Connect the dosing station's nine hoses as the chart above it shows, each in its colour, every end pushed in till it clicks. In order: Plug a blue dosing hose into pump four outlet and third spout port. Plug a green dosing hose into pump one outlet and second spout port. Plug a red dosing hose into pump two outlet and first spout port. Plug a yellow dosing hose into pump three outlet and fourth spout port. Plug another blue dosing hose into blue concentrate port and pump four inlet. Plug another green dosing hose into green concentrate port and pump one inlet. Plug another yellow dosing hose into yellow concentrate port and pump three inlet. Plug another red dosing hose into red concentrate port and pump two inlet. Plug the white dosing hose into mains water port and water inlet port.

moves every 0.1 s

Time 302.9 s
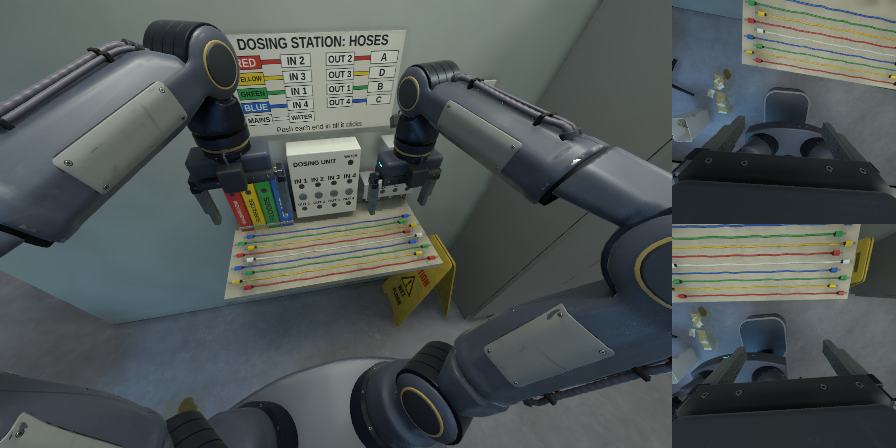C547 R534587341500600500597500524110e569537272 L462575323500600500597500524110e430535254

R500499499 L500499499
B500495497
B501481491
R502500499 B502466485
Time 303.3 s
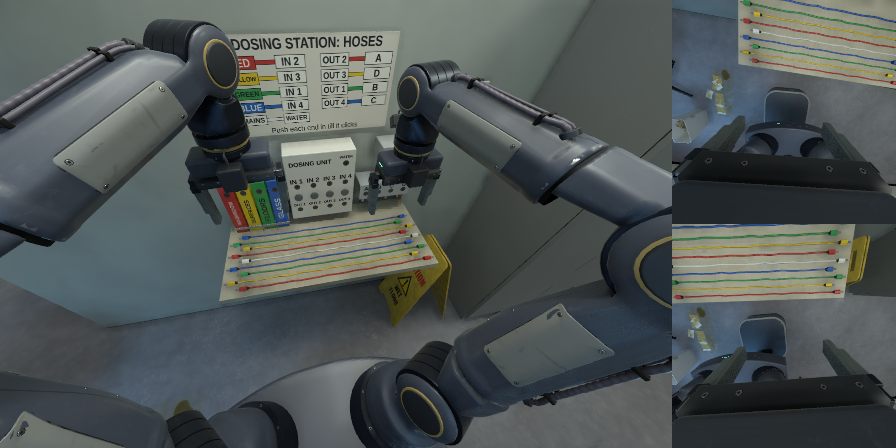C547 R535587341501600500597499524110e571537273 L462575324501600500597499524110e433535255

B503458481
B502460481
B501470486
B501486493
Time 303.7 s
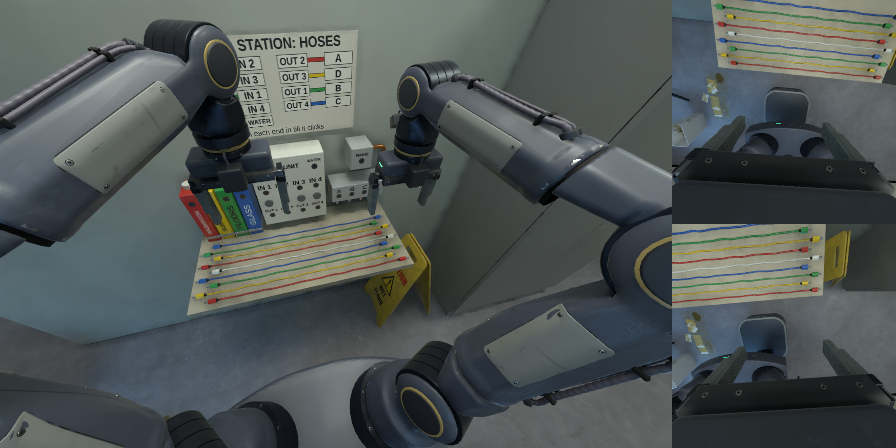C547 R534587341500600500597500524110e567537271 L462575323499600500597501524110e428535254

hold
hold
L500500499
hold
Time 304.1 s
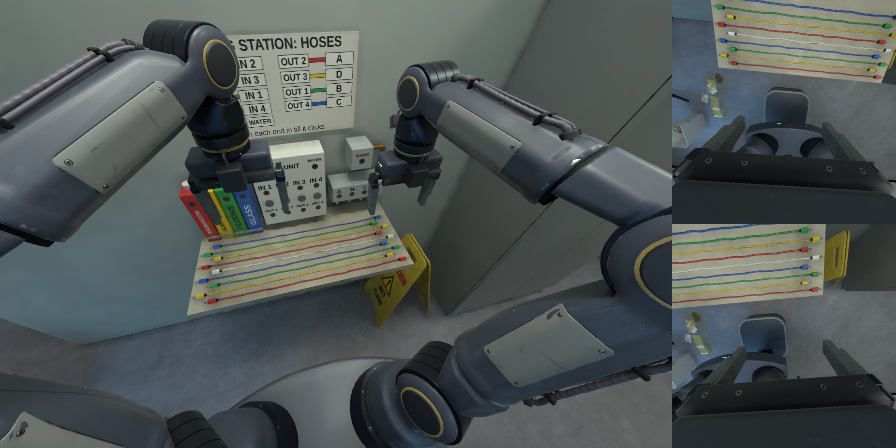C547 R534587341500600500597500524110e570537272 L462575324500600500597500524110e431535254

hold
hold
hold
R499502502501501500500 L497503501501499501500
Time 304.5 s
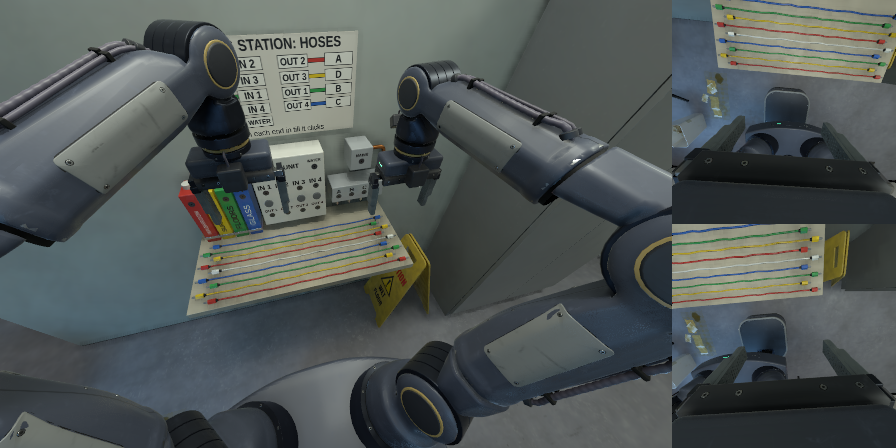C547 R534587341500600500597500524110e569537272 L462575324500600500597500524110e431535254

R499506507503503500489 L493508505502497501489
R498512514505505499500 L487515511504495502500
R496517520507507499478 L481522517506493504478
R496521526508509500500 L476527521507491505500
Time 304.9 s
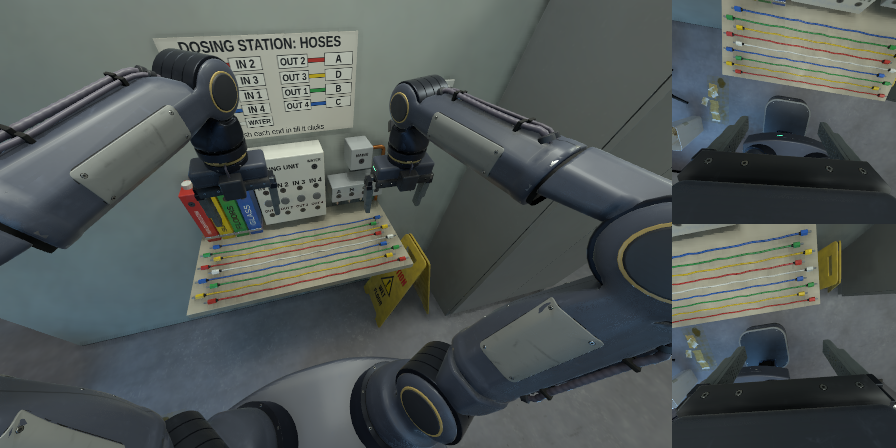C547 R533593349502600508599497515108e568537274 L456583330495600506595503532093e430535254

R496524530510510500468 L472531524508490505477
R496526531511511499500 L472533525509490505500
R495525530510511499481 L472532525509490506490
R496525531510511499500 L472532525509489506500
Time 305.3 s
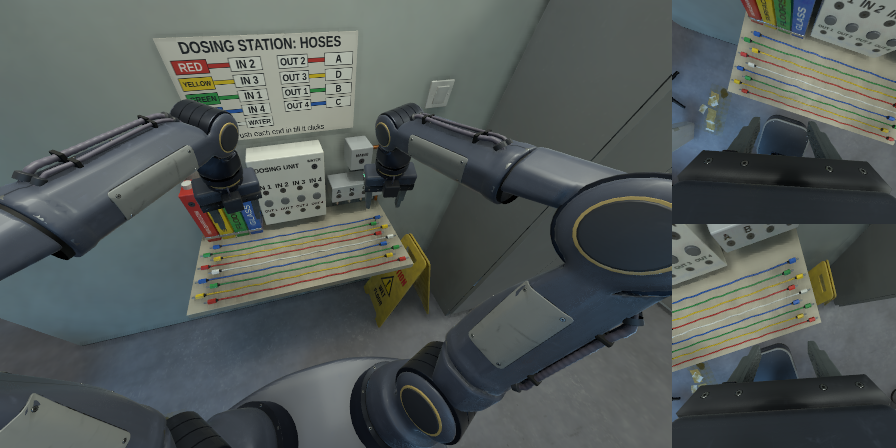C547 R532605363505598521600495498067e564537280 L443597341485597517588505547067e429536256

R496525531511510499489 L471532525509489505489
R496525531511510499500 L471532525509489505500
R496525531511511499490 L471532525509489506489
R496525531511511499500 L472532526509490506500
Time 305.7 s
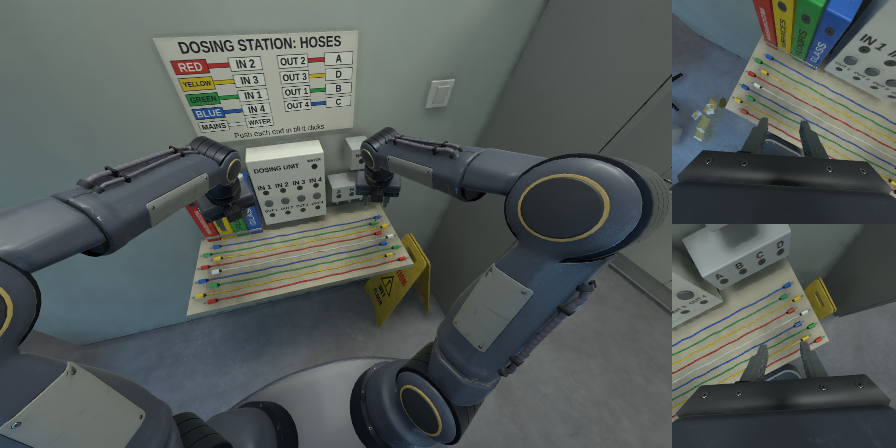C547 R530615375511594533599495484046e559538288 L433610351476594525580505560045e431537262

R496524531511510500489 L472532525509490506490
R496524531511510500500 L472531524509490506500
R497523530511511499490 L473530524509490505489
R497521527510510499500 L474528522509490505500
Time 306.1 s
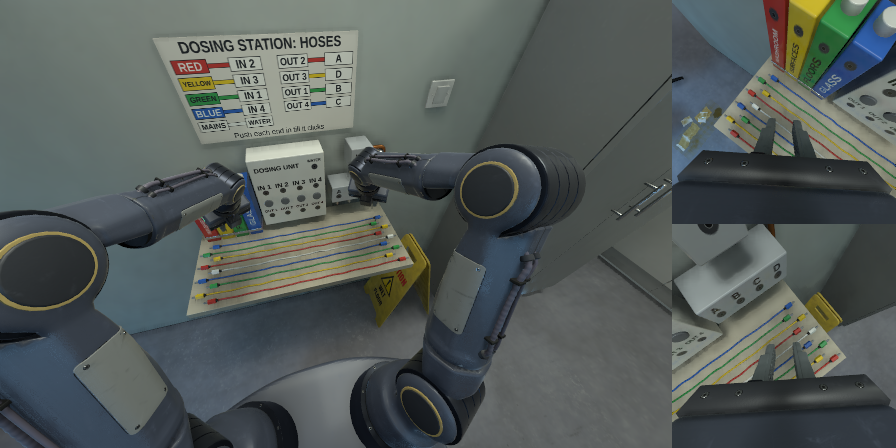C547 R529626389518588545595497468024e550541298 L421624362464588531570503572024e434540272

R497518523508508499500 L478524519508491505500
R498512516506505500500 L486516512505495503500
R498507510504504500500 L491510507503497502500
R499502503 L496503503502498501500
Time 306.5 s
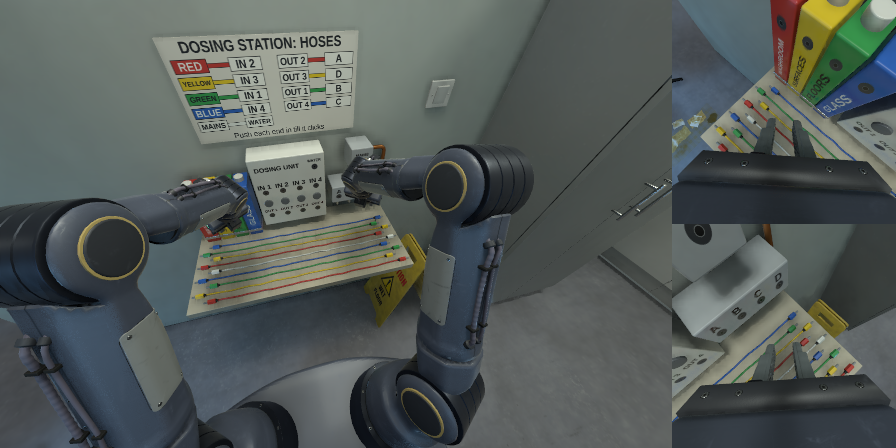C547 R528632397523583550591500459024e542544304 L414632369457583535562500578024e438544280

hold
L500499499
hold
hold
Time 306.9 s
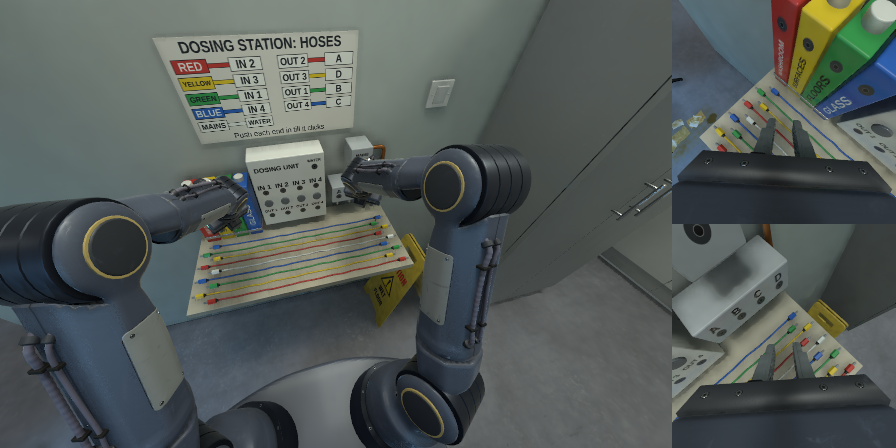C547 R528632397523583551591500458024e542544305 L413632369456583535562500578024e438544281

hold
hold
R501499498 L500499498
hold
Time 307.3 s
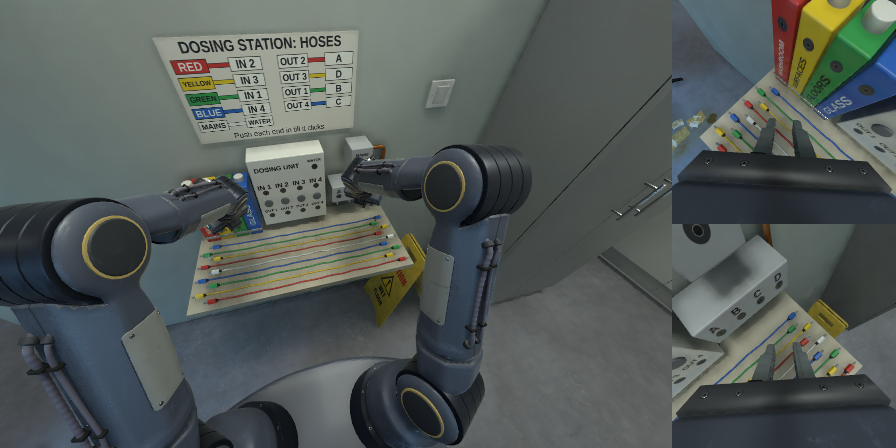C547 R528632396523583551591500459024e542544304 L413632369456583535562500578024e438544280

hold
hold
R502502502501502500500 L497502500501498500500
R506506505502504501500 L492507501501496500500
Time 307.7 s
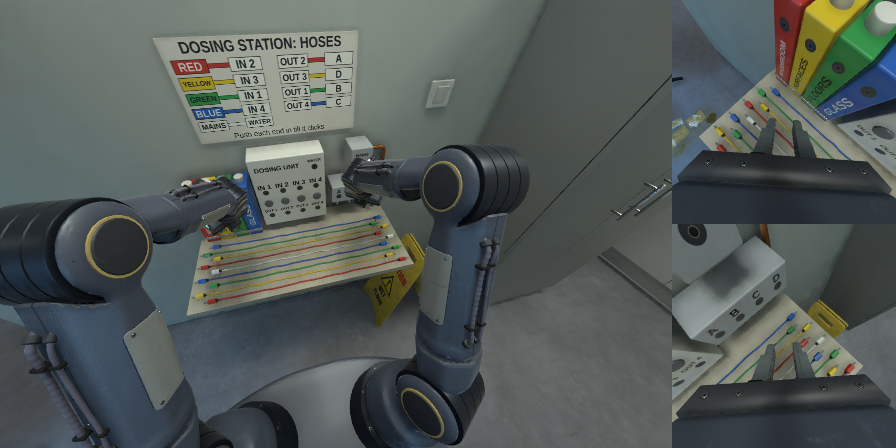C547 R529633397524583551590500457024e542544305 L412633369456583535561499580024e438544281

R512514511502508502500 L483514504502492499500
R518520517503513503500 L475520506504488499500
R521525521504516503500 L469525508506485499500
R523529523505517504500 L466529508506482499500
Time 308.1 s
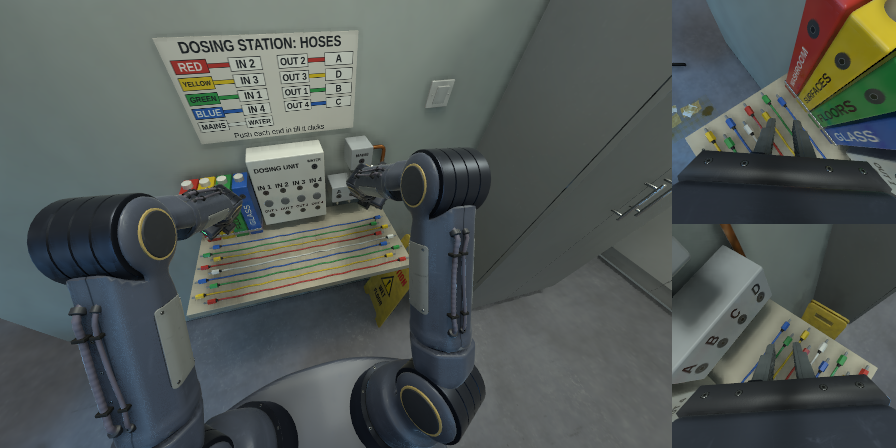C547 R537643405531582549580506440024e537549312 L401643372451581530544493590024e439549289

R521531523505518504500 L468531508506482499500
R520533521505519504500 L471533509506482498500
R514533518505518504500 L478533510507482498500
R510532516505517504500 L483533509506482499500
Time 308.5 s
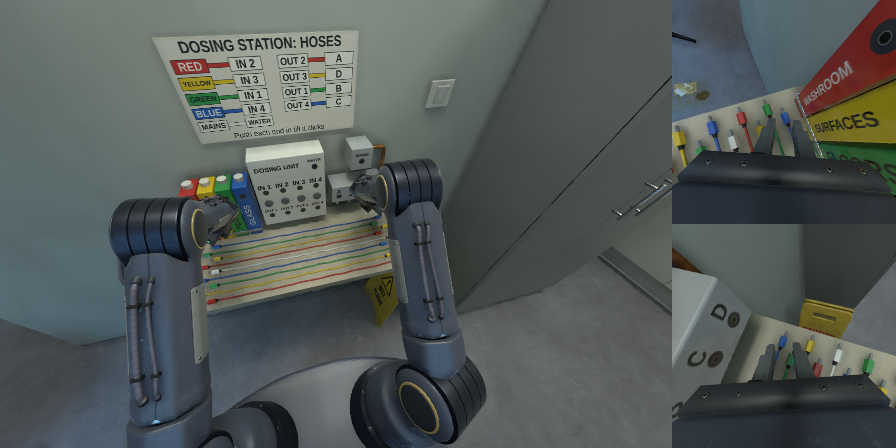C548 R545657414539580545559516421024e531561324 L390657377445581523517484597024e440561301

R508531514505516504500 L487532508506484499500
R506527511504514503500 L489527507505486499500
R504519507503510502500 L492519505504490500500
R502511504502506501500 L496511502502494500500
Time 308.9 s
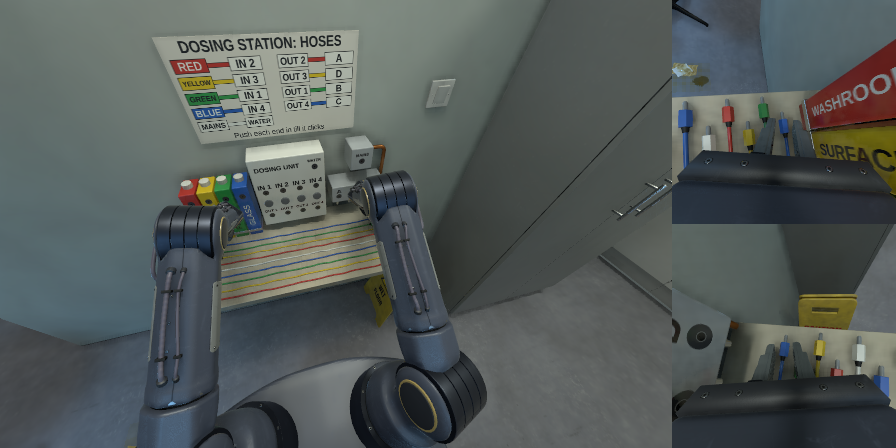C548 R547668419544580542543522413024e526572331 L386668380442580517499478598024e441573310

L499505500
hold
R500499499
hold
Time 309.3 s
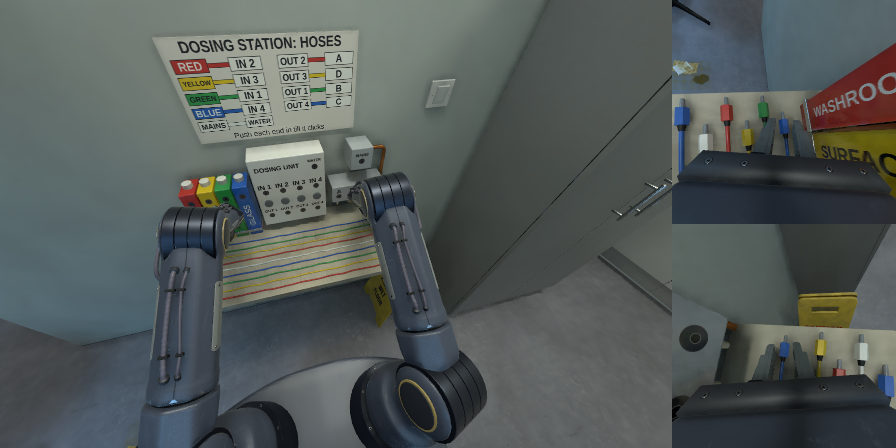C548 R547669419544580541542522412024e525574332 L385669380442580517498478597024e441575311

hold
R500503501 L500503500
R499508503 L500508502
R499512504 L500512504500499500500
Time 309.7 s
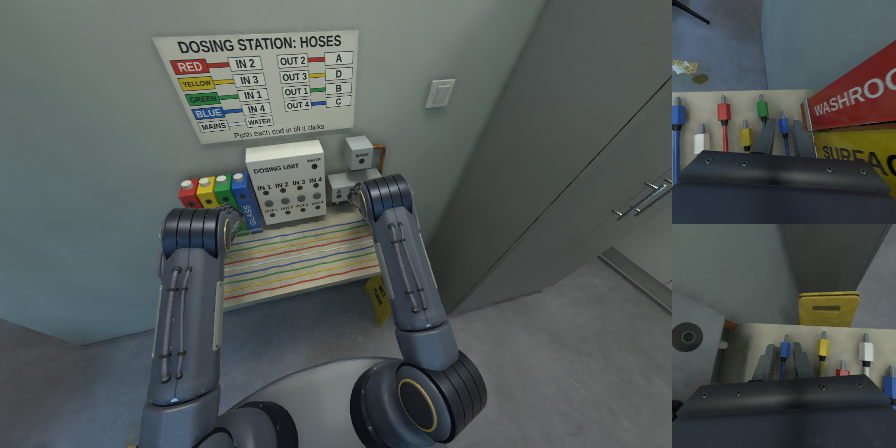C548 R547671420544580541542522412024e525575333 L385672381442580517498478597024e441576312

R499513503 L500513504
R499510502 L500509503
R499506501 L501506501
R500502500
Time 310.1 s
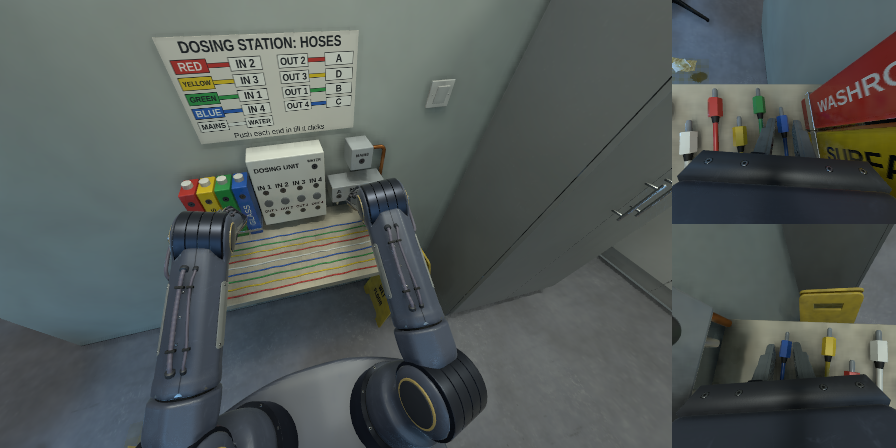C548 R547675421544580541542522412024e524579335 L385675382442580516497478597024e441580314

R500500499500499500500 L500500499
hold
R500499499500500500476 L500500499500500500476
R500500499
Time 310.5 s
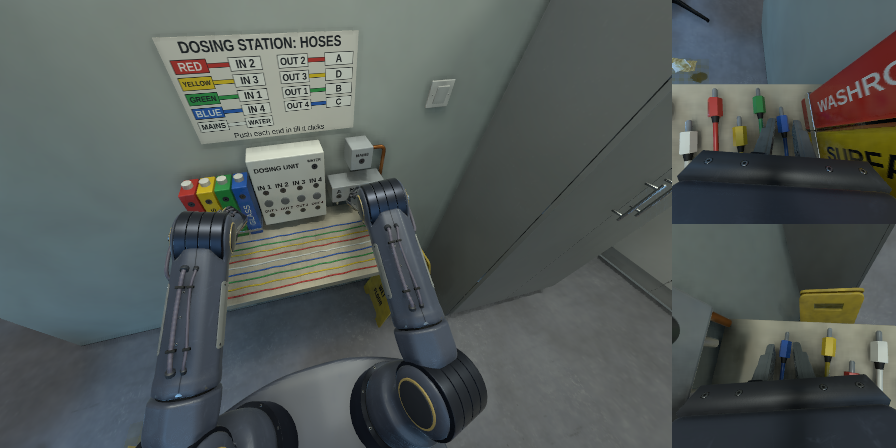C548 R547676421544580541543522412023e524579335 L385675382442580516497478597023e441580314

L500501499
hold
hold
hold
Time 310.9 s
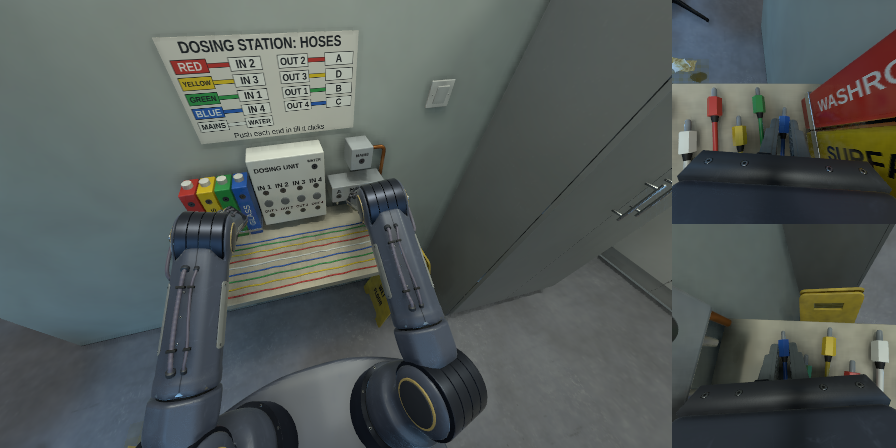C548 R546676421544580541543522412014e524580336 L386676383442580517497478597014e441581314

hold
hold
R500496497 L500497497
R500491495500499501500 L501492495500501500500
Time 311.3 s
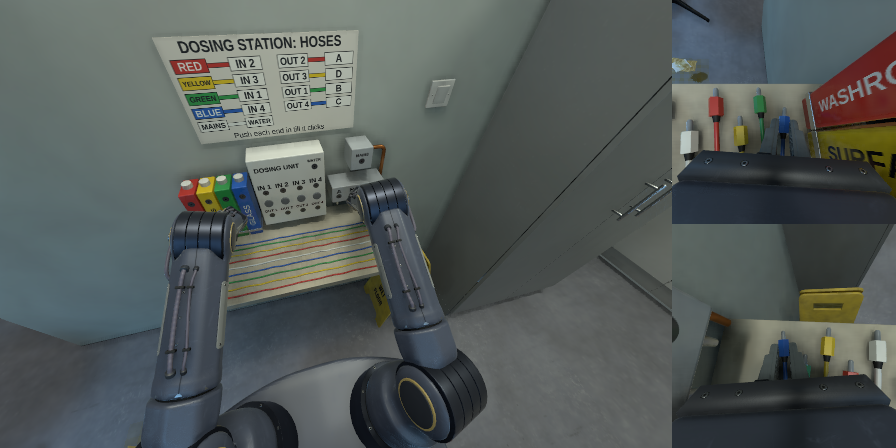C548 R547675421544580541543522412014e524579335 L386675382442580516497478598014e441580314

R500482490 L503481492
R500472485 L505471488501501501500
R501463482 L507462484500501501500
R501456479500499500500e511465477 L511456482500501501500
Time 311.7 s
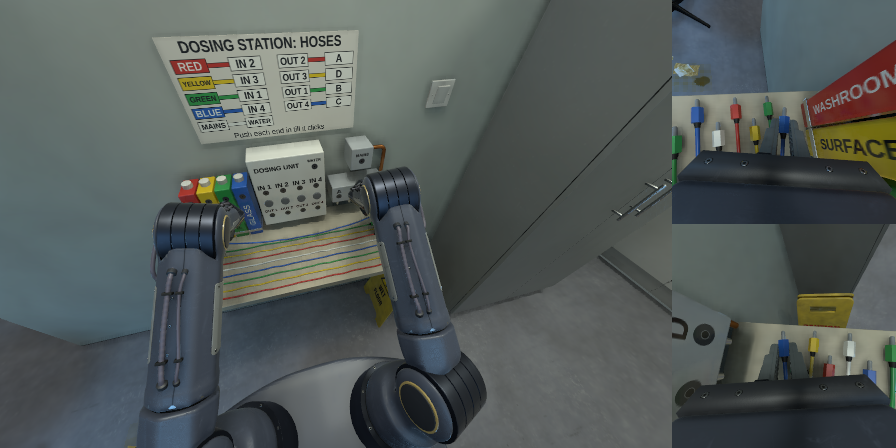C548 R546665416543580542543523413014e526569329 L388665377442579518499477597014e443570308

R502456478499497500500 L517456482500503501500
R502462479499494499500 L523462484499506501500
R502468480499489498500 L534468488498510501500e509473474
R503475481499486497500 L542475491497513501500
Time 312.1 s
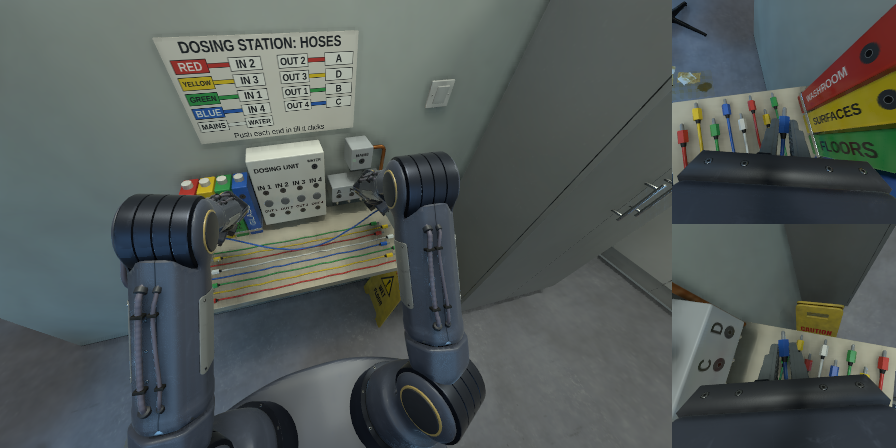C547 R547647406538580546555521419014e532554318 L400647371443579524511479597014e448556296

R503479482499484497500 L548479493497516502500
R503481482498482497500 L550481494498517502500
R503481482498482497500 L552481494498517502500
R503482482499482497500 L551482494497517502500
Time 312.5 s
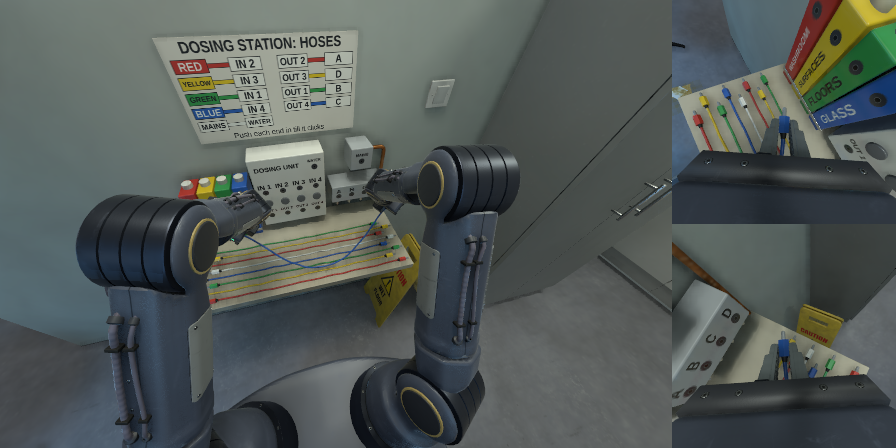C547 R548640400530579553573517433014e541545307 L419639369447578534533482593014e454547285

R502483482499482497500 L551484495497517501500
R501485483498482497500 L550486496497517501500
R498491486498482497500 L552491499497517502500
R495498489499483497500 L552498502498517502500
